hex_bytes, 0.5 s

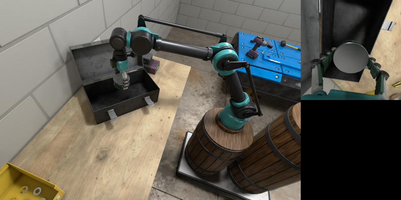R -105 640 664, 0 100 -1, 48 -1 -88, 91. Camera 824, 6 76 64, 100 -8 0

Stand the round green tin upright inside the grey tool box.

84674F9268008008014D5
